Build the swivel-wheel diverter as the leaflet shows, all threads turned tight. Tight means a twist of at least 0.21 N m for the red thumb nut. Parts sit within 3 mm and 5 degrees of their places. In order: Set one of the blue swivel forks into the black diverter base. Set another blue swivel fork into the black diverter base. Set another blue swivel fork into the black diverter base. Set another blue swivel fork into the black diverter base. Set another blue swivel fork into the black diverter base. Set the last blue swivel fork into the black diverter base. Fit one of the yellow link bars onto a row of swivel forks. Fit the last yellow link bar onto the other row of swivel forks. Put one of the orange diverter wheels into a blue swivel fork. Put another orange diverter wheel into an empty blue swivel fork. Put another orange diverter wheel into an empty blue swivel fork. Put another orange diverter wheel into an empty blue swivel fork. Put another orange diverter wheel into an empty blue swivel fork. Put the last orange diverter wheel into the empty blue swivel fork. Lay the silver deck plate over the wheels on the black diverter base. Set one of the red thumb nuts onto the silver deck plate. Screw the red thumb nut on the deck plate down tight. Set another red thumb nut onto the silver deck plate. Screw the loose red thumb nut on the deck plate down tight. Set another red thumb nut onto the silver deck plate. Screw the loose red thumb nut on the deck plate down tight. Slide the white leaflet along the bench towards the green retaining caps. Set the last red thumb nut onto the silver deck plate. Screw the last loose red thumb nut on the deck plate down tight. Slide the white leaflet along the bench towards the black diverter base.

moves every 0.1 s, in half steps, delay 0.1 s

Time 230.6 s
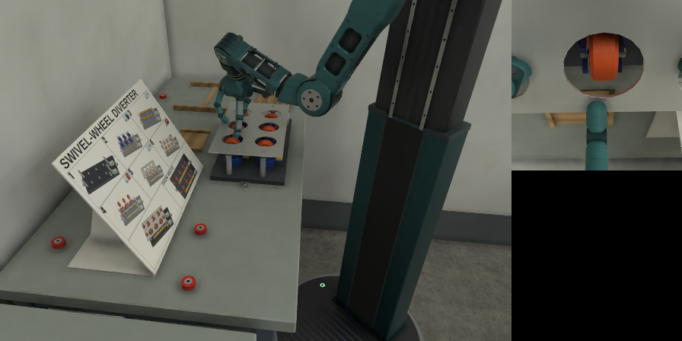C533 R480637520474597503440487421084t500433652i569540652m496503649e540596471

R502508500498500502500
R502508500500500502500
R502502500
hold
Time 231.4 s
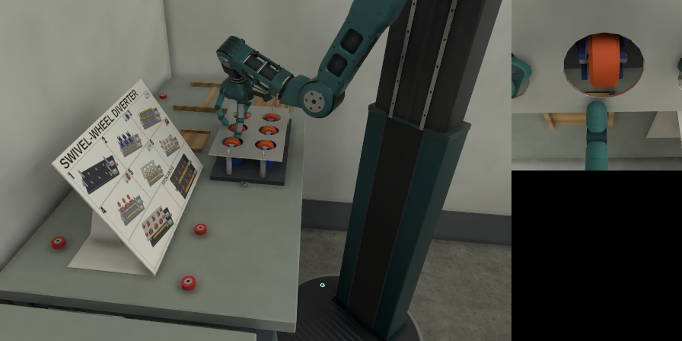C533 R480639520472596503441485421084t500433652i569540652m496503649e541596470

Rt500484497m491505499
Rt500481495i503502500m490506500
R502504500500500500500t500482494i505503498m487508502
Rt500482494i508505496m487508503
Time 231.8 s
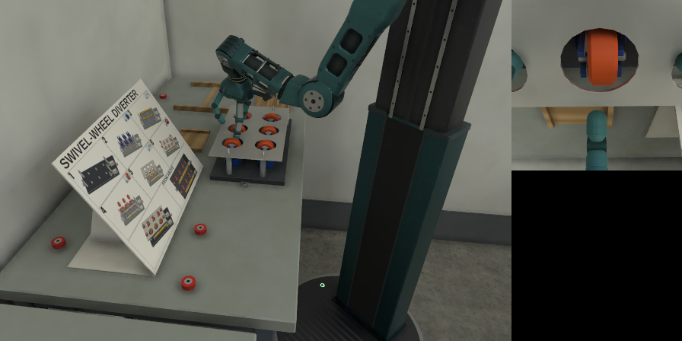C533 R480639519472596503441486421099t500423651i569540654m485508648e541596470

Rt500483494i510506494
Ri509505493
Ri509505493
Ri511506493
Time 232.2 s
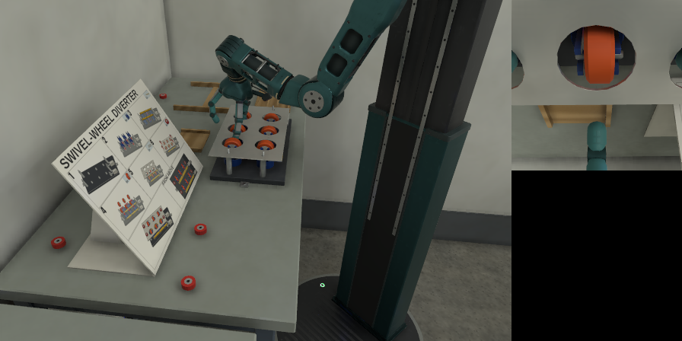C533 R480639519472596503441486420111t500420651i570540653m473516651e540596470

Rt500486495i512507495
R507504505498500500500i508504498
R507504505t500487495i503501501
R507502505i500500502
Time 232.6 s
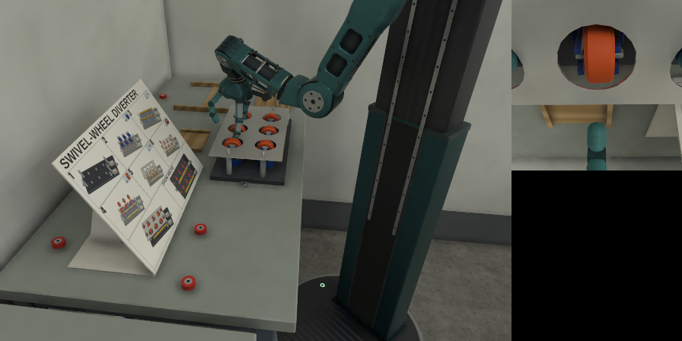C533 R479639519472596504441486421112t500420651i571541651m473516651e540596470

R507498505i499500502
R507486505t500488496i501501501
R505472507i504502499
R505464507t500491497i506503497
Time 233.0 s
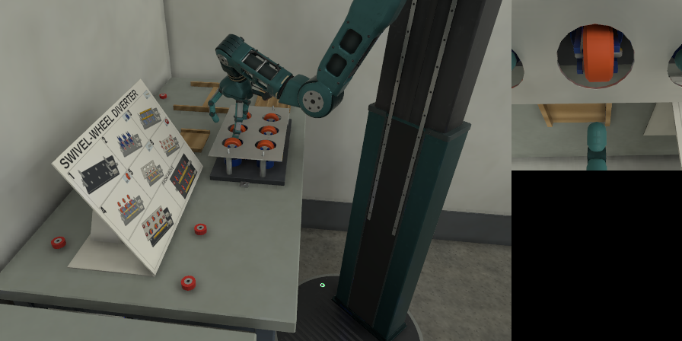C533 R480638519472596503441485421112t500418651i570540654m473516651e540596470

R503466504t500499500i503502498
R500480500t500509503i500500499
R500494498t500513504m500500501
Rt500512503
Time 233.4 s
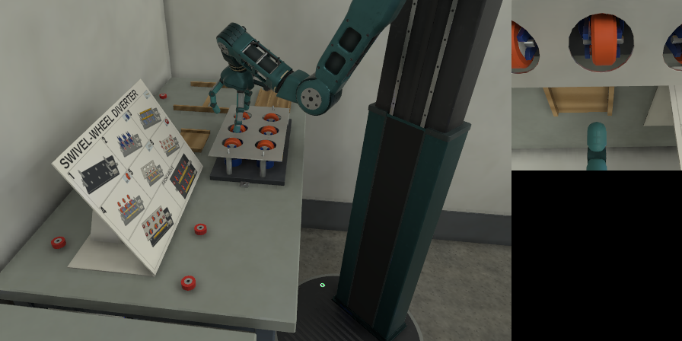C533 R481631520472596503441485421118t500414650i574543652m473516651e539595472

hold
R499500496t500509501i496498501m501499501
R498500476500496500500t500512500i492495500m504498500
R496500450502492498500t500516500i489494500
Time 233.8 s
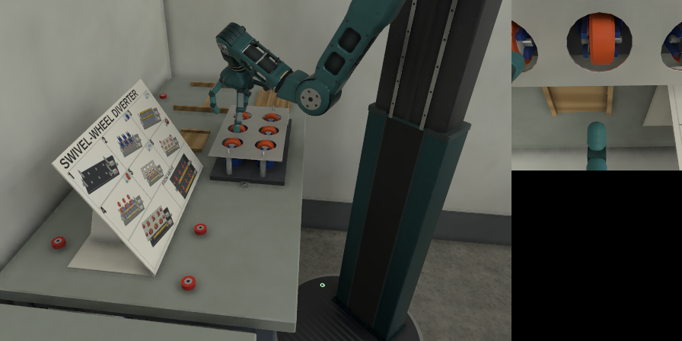C533 R480631519472596503441485421108t500427653i572542652m473516652e539596471

R490500420503488495500t500515500i490494500
R487498403505482493500t500511500i490494500
R488498393505478493500t500508500i489494500
R490498394507476495500t500507500i490494500
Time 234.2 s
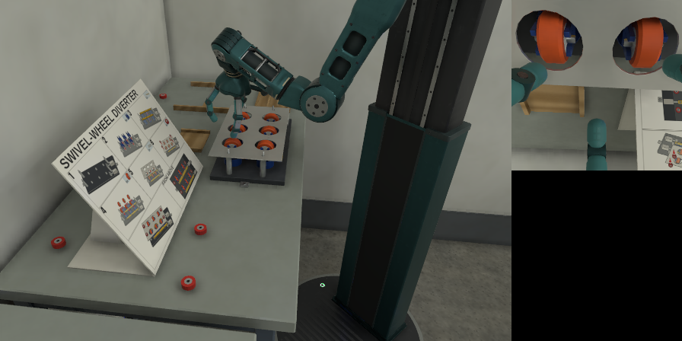C533 R479631504475597503448489415083t500446653i559534652m476514652e541597465

R490500396510474498500t500510500i489494500
R490500396511474502500t500512500i489494500
R488498395511472502500t500512500i490494500
R490500392509472503500t500513500i490494500
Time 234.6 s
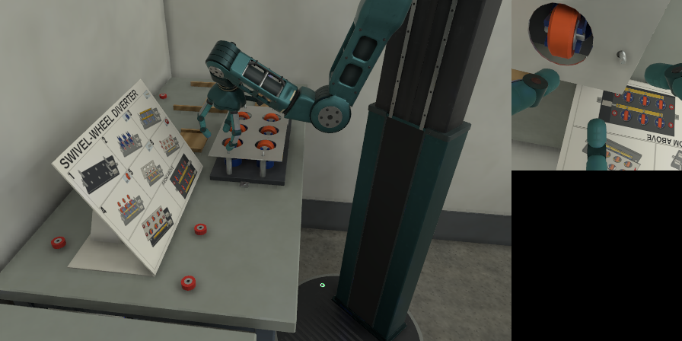C533 R476631482476597506464496407065t500457653i545526652m476514652e545599456

R488500393509472505500t500511500i490494500
R488500395507472505500t500506500i490494500
R488498395505470503500t500503500i490494500
R490498394502470502500i496498500
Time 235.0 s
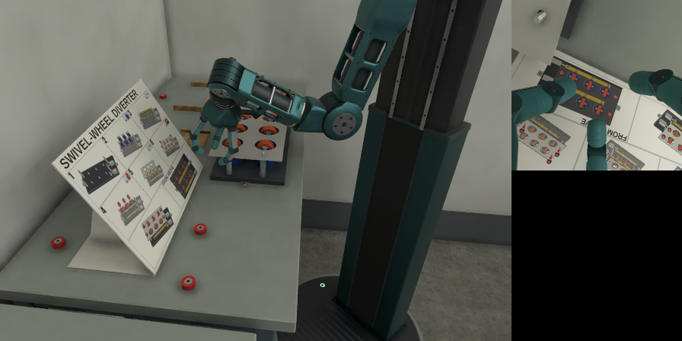C533 R474631460472596508483503401046t500471653i533519653m476514652e547600449

R488502395500472498500t500509497i492495497m511494496
R488508396497474494500t500501500i498499500m501500500
R488520407496476487500i497498501m498501501
R488534421496478476500t500496501
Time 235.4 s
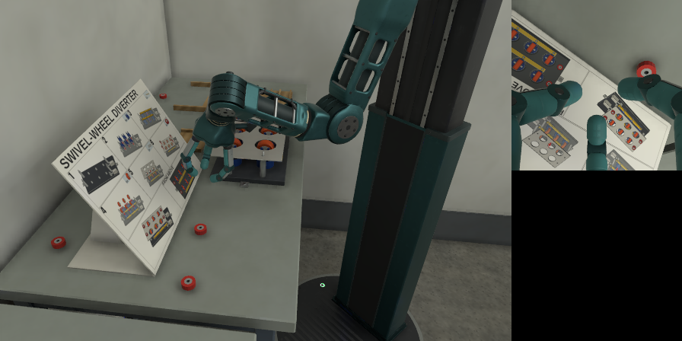C533 R471631437472596503504504400033t500477651i525515651m481511651e545599443

R490548443499482470500i498499500
R491558461501484467500
R494562479502488473500
R496558490501490482500
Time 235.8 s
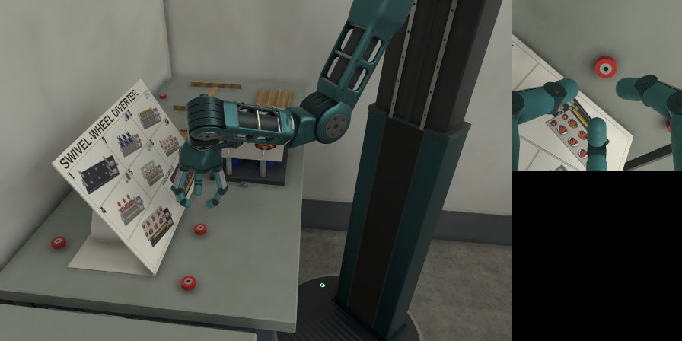C533 R470641424492600500518501402038t500473652i524514652m477513652e536595437

R501536496
R502512500500498498500
hold
hold
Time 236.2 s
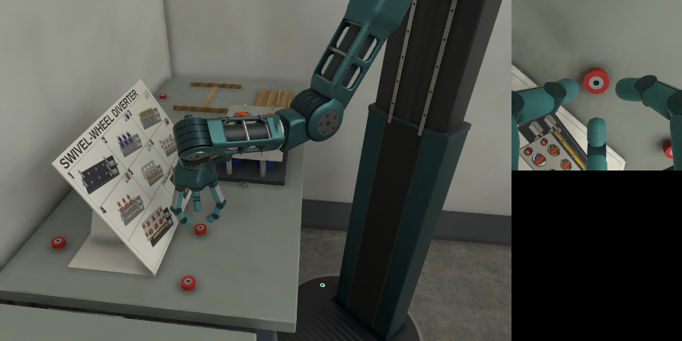C533 R470649422500600500523500403038t500473652i524514652m477513652e533593435

R500526502
R500550502
R502552502
R500536500
